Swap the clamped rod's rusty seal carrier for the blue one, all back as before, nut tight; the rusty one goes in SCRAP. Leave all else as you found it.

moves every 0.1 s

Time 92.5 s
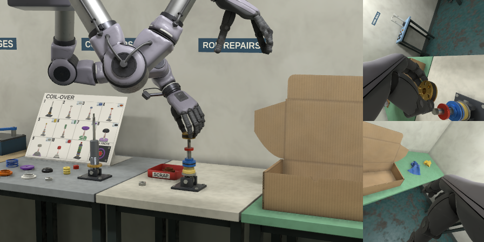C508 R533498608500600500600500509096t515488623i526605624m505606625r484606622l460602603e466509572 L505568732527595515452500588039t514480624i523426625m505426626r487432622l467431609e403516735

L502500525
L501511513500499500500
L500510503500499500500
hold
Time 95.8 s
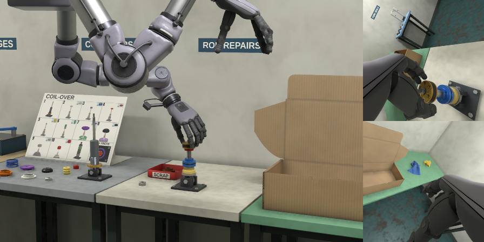C508 R533498608500600500600500509096t515488623i526605624m505606625r484606622l460602603e466509572 L505578739527595516449500586055t515488624i524418625m505419626r486420622l465420609e405515738

L492474503499495501500t500493500i500505500m500506500l501505500
L484479504498490503500t500494500i499508500
L475490506497487504500t500495500i500505500m500506500r500505499l501505500
L469499508497485504500t500496500i500505500m500505500
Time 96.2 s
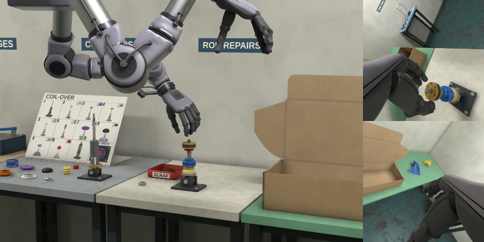C508 R533498608500600500600500509096t515488623i526605624m505606625r484606622l460602603e466509572 L499569741521596516439500580042t515481624i523425625m505425626r487426622l466425609e397511744

L466507509497483503500t500496500i500504500
L467512508496483503500t500495499i500504499m500502499r500501500
L470516508496484503500t499500500i500501500
L470519508496484503500t499500500
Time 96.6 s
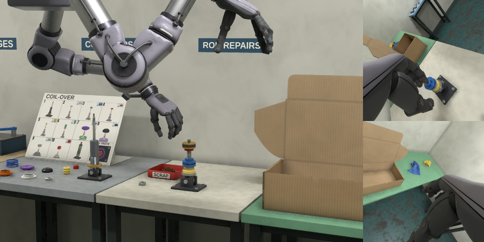C508 R533498608500600500600500509096t515488623i526605624m505606625r484606622l460602603e466509572 L484574745512598515421500562033t515477624i523429625m505429625r487428621l467428609e383504747

L472522507496484503500t500501500
L473525507496483503500i500501500
L477528507496484502500i500501500
L480529506496484502500
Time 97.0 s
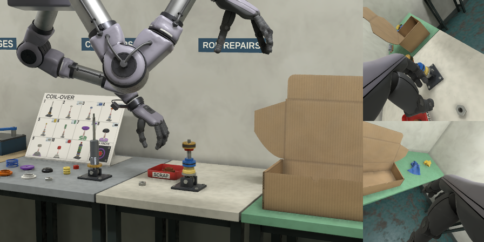C508 R533498608500600500600500509096t515488623i526605624m505606625r484606622l460602603e466509572 L473585748505599511409500541034t515478624i523429625m505428625r487428621l467428609e376503743

L483531505495484502500
L486533504495484501500
L490535503496484501500
L493535502496484501500
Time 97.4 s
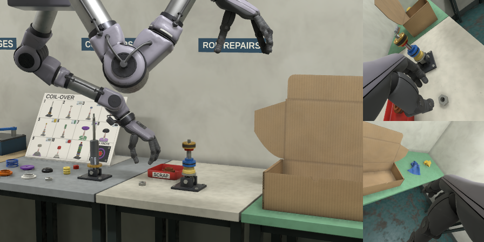C508 R533498608500600500600500509096t515488623i526605624m505606625r484606622l460602603e466509572 L466599750501600504402500518034t515478624i523429625m505428625r487428621l467428609e377507735

L496531501496487501500
L498524501497491500500
L500514500499495500500
hold
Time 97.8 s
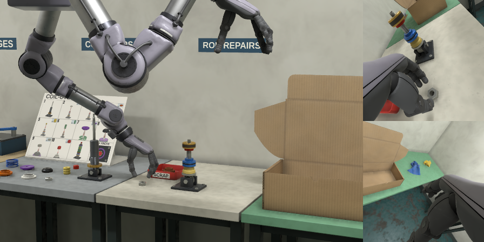C508 R533498608500600500600500509096t515488623i526605624m505606625r484606622l460602603e466509572 L465609750500600500400500503034t515478624i523429625m505428625r487428621l467428609e381511730

L500500500
hold
L500501500
L500506500500501500500
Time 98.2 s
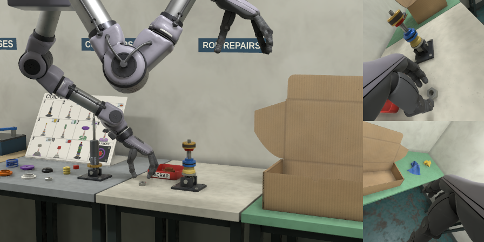C508 R533498608500600500600500509096t515488623i526605624m505606625r484606622l460602603e466509572 L465610750500600500400500503034t515478624i523429625m505428625r487428621l467428609e381512730

L499512500500502500500i500502500r500501500l500501500
L499513499t500496500i500505500m500504500r500504500l501505500
L500511499t500493500m500507500r501508500l502508500
L500507500t500490500i500505500m500510500r500504500l501505500
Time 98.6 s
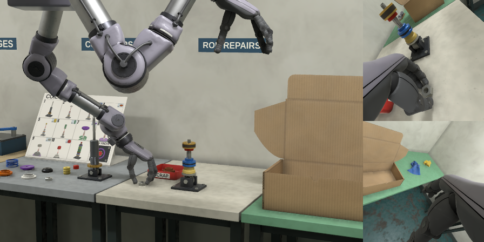C508 R533498608500600500600500509096t515488623i526605624m505606625r484606622l460602603e466509572 L465615750500600500400500505025t515473624i522433625m505433625r488434621l468433609e384513729

Lt500497500i500505500m500504500r500504500l501505500
Lt500502500i500503500m500504500r500504500l501504500
Lt500497499i500503499m500499500r501506500l501505500
L500499500500499500500t501490497i500504498m500501499
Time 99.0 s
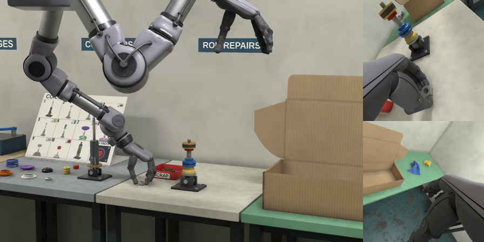C508 R533498608500600500600500509096t515488623i526605624m505606625r484606622l460602603e466509572 L465615750500600500400500505021t515472624i522435625m505437625r488439621l469439609e385513729

L500490500500492500500t502484496i500506498m500501499
L501479500500484500500t502487496
L503474499500477500500t501489497i499508498m500503499
L506474498500474500500i499509498m500504499
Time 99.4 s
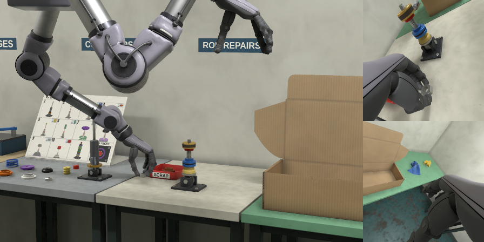C508 R533498608500600500600500509096t515488623i526605624m505606625r484606622l460602603e466509572 L465606750499600500402499479018t515469623i522434625m505436625r488440621l469440609e380512725

L509474497500471500500
L513471496501466500500r500501500l500501500
L517468496501460499500
L521468495501458499500
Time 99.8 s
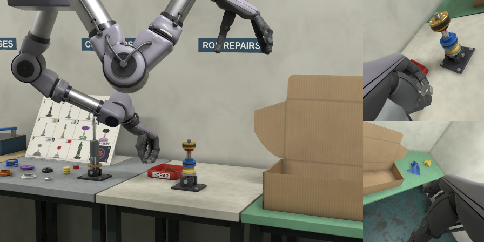C508 R533498608500600500600500509096t515488623i526605624m505606625r484606622l460602603e466509572 L471594748500600500426500433018t515469623i522435626m505437625r488441621l469440609e379514715

L524469495501458500500
L526471494500457500500
L528472493500456500500
L529474493500457500500
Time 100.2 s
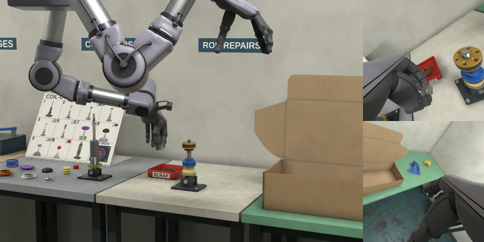C508 R533498608500600500600500509096t515488623i526605624m505606625r484606622l460602603e466509572 L482582746501600500481500402018t515469623i522435626m505437625r488441621l469440609e395520703

L531475492500457501500
L531478492500458501500
L534479491500457501500
L535482491499458501500
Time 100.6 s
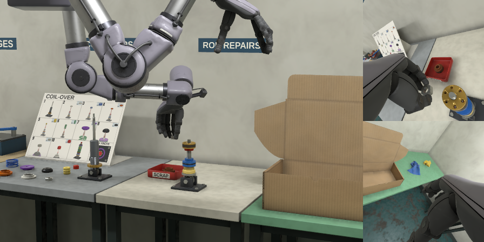C508 R533498608500600500600500509096t515488623i526605624m505606625r484606622l460602603e466509572 L495572742501600501542501409018t515469623i522435626m505437625r488441621l469440609e423522698

L535485492499459500500
L528494493499467500500
L518504495499478501500
L508507498499489501500
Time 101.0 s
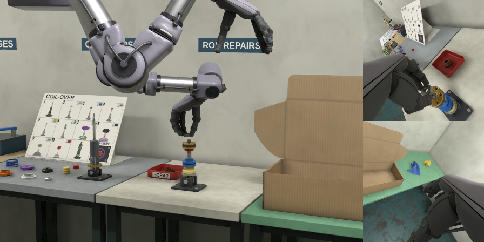C508 R533498608500600500600500509096t515488623i526605624m505606625r484606622l460602603e466509572 L505571739500600500576500435018t515469623i522435626m505437625r488441621l469440609e445517700

hold
Lt501492498m500503499
L500500499500500500500t501494499i499507498m500502499
hold
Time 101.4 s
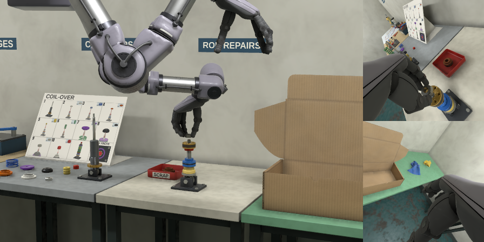C508 R533498608500600500600500509096t515488623i526605624m505606625r484606622l460602603e466509572 L505571739500600500577500436019t515470624i522435626m505437625r488441621l469440609e447516701

hold
Lt501492498
L500501499
L501503499
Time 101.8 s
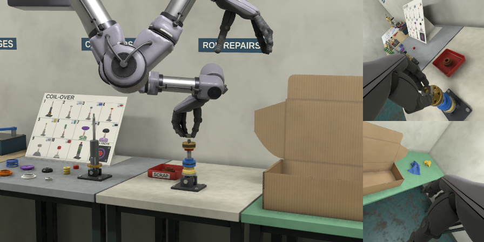C508 R533498608500600500600500509096t515488623i526605624m505606625r484606622l460602603e466509572 L506572739500600500577500436019t515470624i522435625m505437625r488441621l469440609e447516701

L500504499
L500504500
L500504500
L500504500
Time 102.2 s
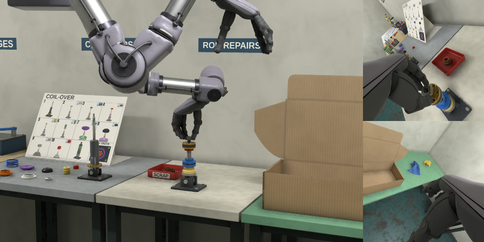C508 R533498608500600500600500509096t515488623i526605624m505606625r484606622l460602603e466509572 L506574739500600500577500436019t515470624i522435625m505437625r488441621l469440609e448516701

L500504500
L500504500
hold
L500500500t502490497i499507498
Lt502489497
Li499508498m500502500
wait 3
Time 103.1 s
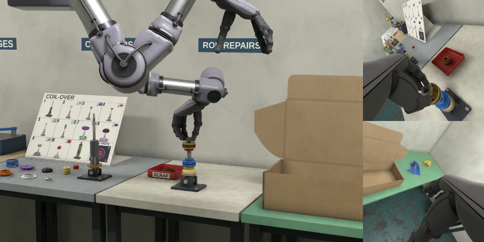C508 R533498608500600500600500509096t515488623i526605624m505606625r484606622l460602603e466509572 L506574739500600500577500436018t515470624i522436625m505438625r488441621l469440609e448516701

L500500501500522500500t502491498i499507498
L500501501499544500500t502488497i499509498
L500501501500554500500t503486496i499509497m500504498
L501500501500555499500t502484496i499511497
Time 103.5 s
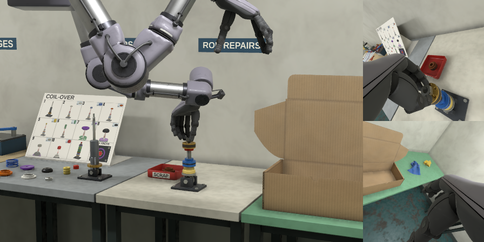C508 R533498608500600500600500509096t515488623i526605624m505606625r484606622l460602603e466509572 L506574739499600499535500406018t515470624i522436625m505438625r488441621l469440609e436520696

L501500501500554499500t503481494i499511496m500504498
L501500501500554499500
L501500501500554499500t503481494
L501500500500553499500i499511497m500504499
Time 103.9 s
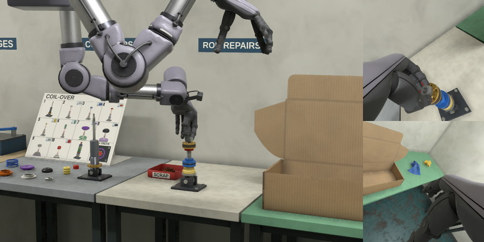C508 R533498608500600500600500509096t515488623i526605624m505606625r484606622l460602603e466509572 L505575739499600499457499410017t515469624i522436625m505438624r488441621l469440609e416523698

L501500500500554499500
L501500500500554499500
L501500500500554499500
L500500500499554499500
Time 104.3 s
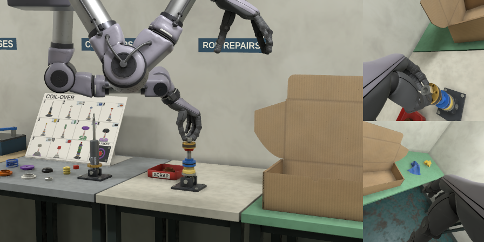C508 R533498608500600500600500509096t515488623i526605624m505606625r484606622l460602603e466509572 L505575739499600501405499468017t515469624i522436625m505438625r488441621l469440609e404522713

L500500500499553499500
L500500499499555500500
L500501499499554501500
L500501499498554501500
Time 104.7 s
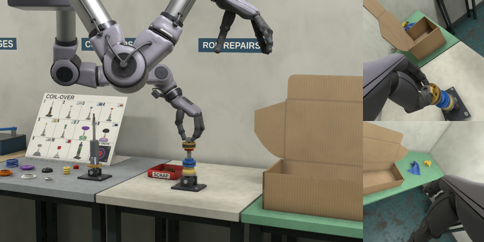C508 R533498609500600500600500509096t515488623i526605624m505606625r484606622l460602603e466509572 L505575740500600502411499545017t515469624i522436625m505438625r488441621l469440609e406516735

L500500499498554500500
L499500499499554500500
L499501499499554500500
L500501499499554501500t502486496i499509497m500504499
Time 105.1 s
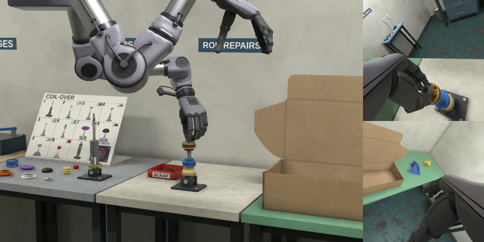C508 R534498608500600500600500509096t515488623i526605624m505606625r484606622l460602603e466509572 L506575740501600500470500596017t515469624i522436625m505438625r488441621l469440609e425513741

L499501499500553501500t501495499i500503499m500501500
L499500499500547501500t500501500i500499500m500499500
L499500500500511501500r500499500l500499500
L499501500501470501500i500499500m500499500r500498500l500498500
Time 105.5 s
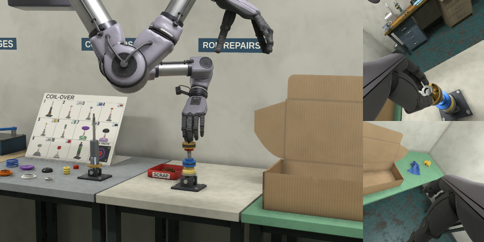C508 R534498608500600500600500509096t515488623i526605624m505606625r484606622l460602603e466509572 L506574739501600499523501597021t515472624i522435625m505437625r488441621l469440609e441512735

L496502501501450501500t500500499i500498500m500498500
L498501499500446500500t501502500i500497500m500496500r500496500l499496500
L500500499500445499500t501505500i500495500m500494500r499493500l499493500
L500500500500445499500i500497500r499491500l498491500
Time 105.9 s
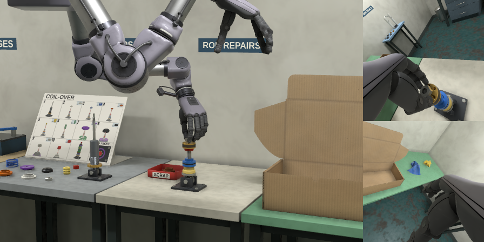C508 R533498608500600500600500509096t515488623i526605624m505606625r484606622l460602603e466509572 L505575739499600500450499586026t515473624i522432626m505433625r488437621l468436609e420514741

L500500499500445499500t500503500m500497500
L501499499500446499500
L501499499501445499500
L501499500501446499500
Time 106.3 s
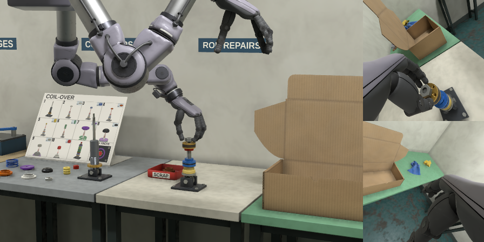C508 R533498608500600500600500509096t515488623i526605624m505606625r484606622l460602603e466509572 L505575739498600499403498524032t515476624i523430626m505430625r487430621l467429609e405518730

L501498499501445498500
L501498499502445498500
L501499499502446499500
L502498500501446499500
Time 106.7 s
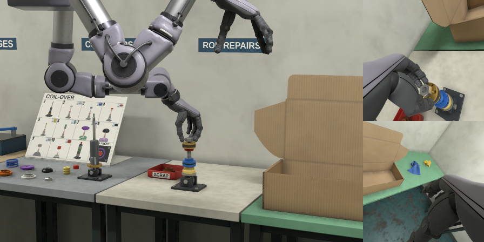C508 R533498608500600500600500509096t515488623i526605624m505606625r484606622l460602603e466509572 L505575739499600499415498447032t515476624i523430626m505430625r487430621l467429609e406522708

L502498500501445499500
L501498500502445500500
L501498501502445500500
L502498501502445500500
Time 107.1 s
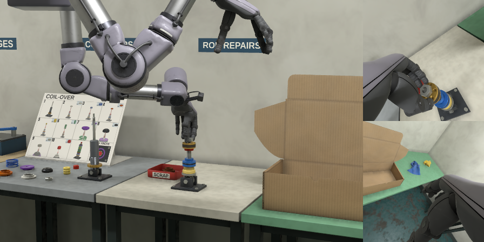C508 R533498608500600500600500509096t515488623i526605624m505606625r484606622l460602603e466509572 L505575739499600499478498402032t515476624i523430626m505430625r487430621l467429609e421522696

L501498501502445500500
L501498501501445500500t500499500i500502500m500502500r500501500l500502500
L501498502501445500500t500495500i499505500m500505500r500504500l501505500
L501498502501449500500i499505500
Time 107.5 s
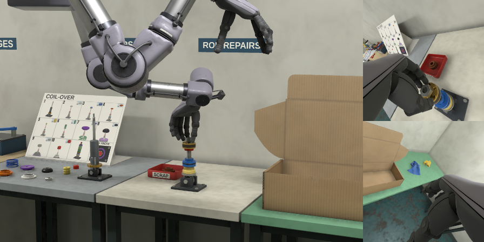C508 R533498608500600500600500509096t515488623i526605624m505606625r484606622l460602603e466509572 L506575739500600499555499417028t515475624i522432626m505432625r487431621l467431609e441518698

L500498501501468500500i499506500m500505500r500504500l501505500
L499499502501488500500t500497500i500505500m500505500r500504500l501505500
L499500501t501500500i500501500m500501500r500505500l501505500
Lt501491498i500503498m500501499r501506500l501504500
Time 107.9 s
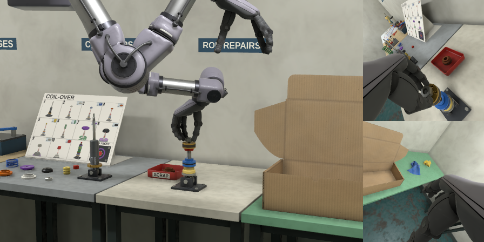C508 R533498608500600500600500509096t515488623i526605624m505606625r484606622l460602603e466509572 L506575739500600500577500436021t515473624i522437626m505437625r488437621l469438609e448516701

L501500500500504500500t502483495i499507497m500502498
L501500500500522500500t501488497i500505498m500501499r500502500
L500500500500542500500t501488496i500506498m500502499
L499500500501552500500t502488497i499507498m500503499
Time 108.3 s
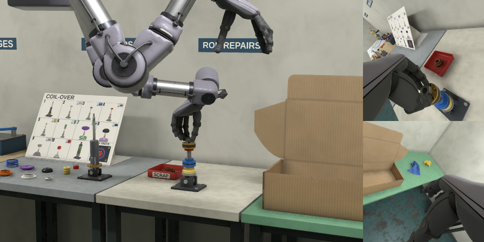C508 R533498608500600500600500509096t515488623i526605624m505606625r484606622l460602603e466509572 L506575739500600499553499415019t515470624i522436625m505436625r488441621l469440609e441519698

L500500500501553499500t502486496i499509498m500504499
L500500501500553499500t502484495i499510497
L500500501500554499500t502482494i499511497m500504498
L500500500500554499500
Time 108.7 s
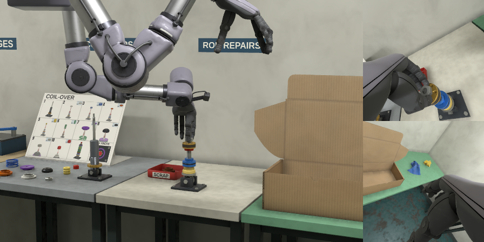C508 R533498608500600500600500509096t515488623i526605624m505606625r484606622l460602603e466509572 L506575739499600500475499403018t515470624i522437625m505437625r488441621l469440609e420522696

L500500500500553499500t502480494i499512497m500505499r500501500l500501500
L500500501500553499500
L500500501500554499500
L500500501499554500500
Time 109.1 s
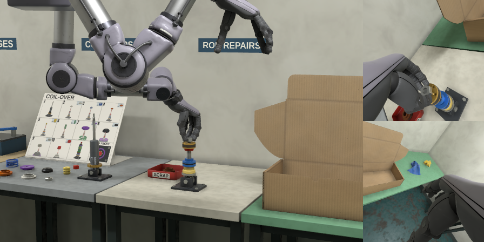C508 R533498608500600500600500509096t515488623i526605624m505606625r484606622l460602603e466509572 L506575739500600501414500449018t515470624i522437626m505437625r488442621l469441609e406522707

L500500501499555500500
L500500500499554500500
L500500500499553500500
L500500501498554500500
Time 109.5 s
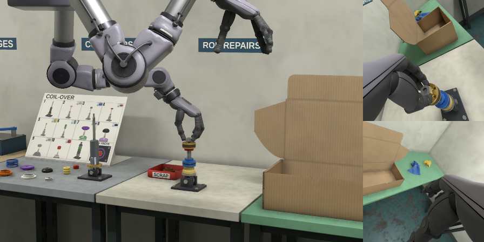C508 R533498608500600500600500509096t515488623i526605624m505606625r484606622l460602603e466509572 L505575739500600502403499526018t515470624i522437626m505437625r488442621l469441609e404518730

L500500501498554501500
L500500500499554501500
L500500500499554501500
L500500500498554501500
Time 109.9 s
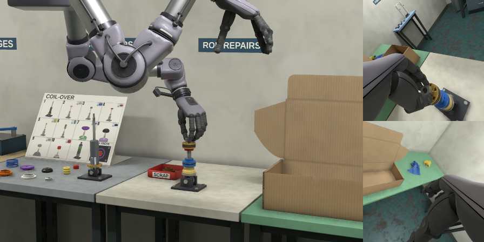C508 R533498608500600500600500509096t515488623i526605624m505606625r484606622l460602603e466509572 L505575739501600502451499587018t515469624i522437626m505437625r488442621l469441609e419514741

L500500500499554501500t502485495i499509497m500504498
L500500500499554501500t501495499i500503499m500501499
L500500500499546502500t500501500i500499500m500499500
L500500500500510502500r500499500l500499500
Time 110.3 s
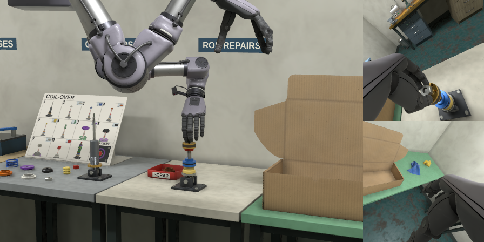C508 R533498608500600500600500509096t515488623i526605624m505606625r484606622l460602603e466509572 L506575740501600500525500597020t515470624i522435626m505436625r488442621l469441609e441512735

L499500499500470502500t500501500m500499500r500498500l500498500
L497501500500451501500t500501500i500499500m500498500
L499500499500446500500t500502500i500497500m500497500r500496500l499496500
L499499499499444500500t500505500i501494500m500494500r499492500l499493500
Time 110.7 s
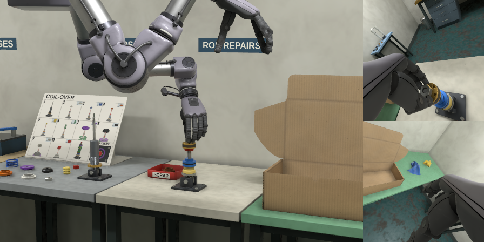C508 R533498608500600500600500509096t515488623i526605624m505606625r484606622l460602603e466509572 L505575739500600501468499595024t515472624i522433626m505434625r488439621l469438609e425514741

L499499499499445500500t500504500i501495499m500496500r499491500l498491500
L500500499499445499500i500498499
L501500498499445499500
L501500499500446499500i500501500
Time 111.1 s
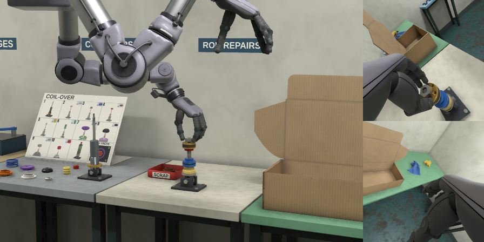C508 R533498608500600500600500509096t515488623i526605624m505606625r484606622l460602603e466509572 L505575739499600500410499543031t515476624i523429625m505430625r487431621l467430609e407516735

L501500499500445499500
L500500498500445500500
L501499499500445500500
L502500499501445500500
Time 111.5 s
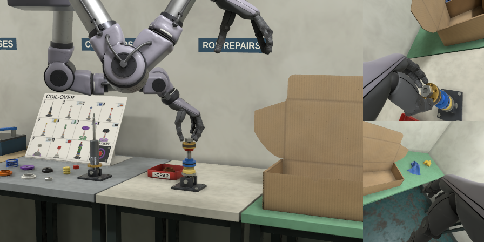C508 R533498608500600500600500509096t515488623i526605624m505606625r484606622l460602603e466509572 L505575739500600499406499466031t515476624i523430625m505430625r487430621l467430609e404522713

L501501499501444500500
L501500500501445500500
L501500500501445500500
L502500500501446500500
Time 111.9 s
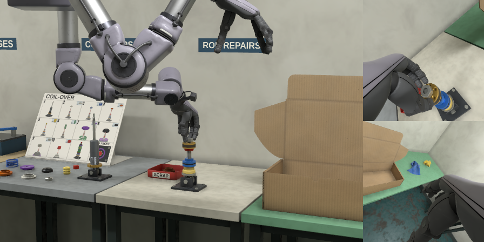C508 R533498608500600500600500509096t515488623i526605624m505606625r484606622l460602603e466509572 L505575739500600499459499409031t515476624i523430625m505430625r487430621l467430609e416523698

L501500500500445500500
L501499500500445500500
L501499500500444501500t500499500i500501500m500502500r500501500l500502500
L501499501500445501500t500495500i500504500m500505500r500505500l501505500
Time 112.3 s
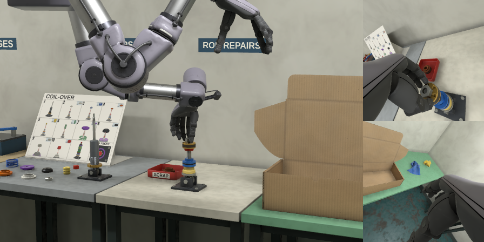C508 R533498608500600500600500509096t515488623i526605624m505606625r484606622l460602603e466509572 L506575739501600499538499408031t515476624i523430625m505430625r487430621l467430609e436520697

L500499501501450501500
L499499500501467502500i500504500m500505500r500505500l501505500
Lt500496500i500504500m500505500r500505500l501504500
L499500500499497501500t501501500i500504500m500500499
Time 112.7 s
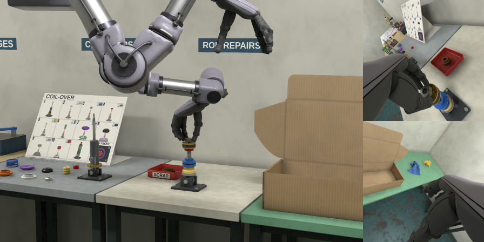C508 R533498608500600500600500509096t515488623i526605624m505606625r484606622l460602603e466509572 L506575739500600501576500435022t514473624i522435625m505436625r488437621l468436609e448516701

Lt501500500i500502500m500501500l500502500
L501499501500500500500t501493498m500501499r500503500l501503500
L501500500500504500500t501488497i500503499m500503499
L501500500500522500500
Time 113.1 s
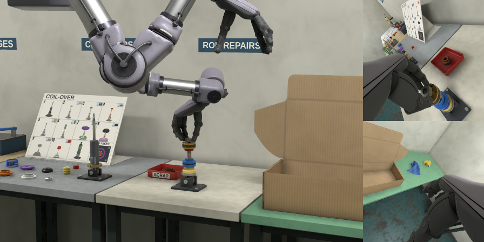C508 R533498608500600500600500509096t515488623i526605624m505606625r484606622l460602603e466509572 L506575739500600500575500434020t514471624i522436625m505436625r488440622l469439609e448516701

L500500500500542500500t501489497i500505498m500504499
L499500500500552499500t502488497i500506498
L500500500500554499500t502486496i499507498m500505499
L500500500500554499500t502484495i499508497m500505498
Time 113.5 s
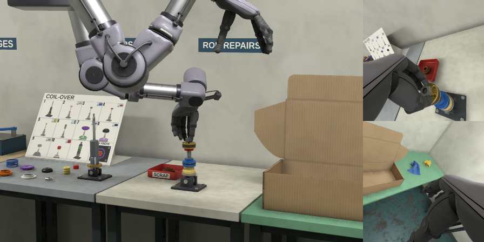C508 R533498608500600500600500509096t515488623i526605624m505606625r484606622l460602603e466509572 L506575739500600499517499401019t515470624i522436625m505437625r488441621l469440609e431521696

L500500500501555499500t502482494i499509497m500506498
L500500500501555499500t502481494
L500500500500553500500
L500500501499553500500
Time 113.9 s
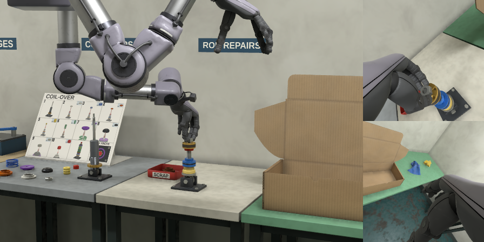C508 R533498608500600500600500509096t515488623i526605624m505606625r484606622l460602603e466509572 L506575739499600500440500420018t515470624i522437625m505437625r488441621l469440609e412523700

L500500501499554499500
L500500501499554499500
L500500500499553500500
L500500500499553500500
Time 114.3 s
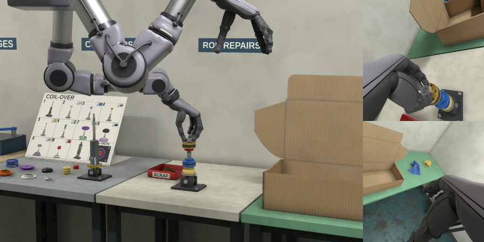C508 R533498608500600500600500509096t515488623i526605624m505606625r484606622l460602603e466509572 L505575739499600501401500486018t515470624i522437625m505437625r488441621l469440609e403521718

L500500500499555500500
L500500500499554500500
L500500500499553501500
L500500501498553501500
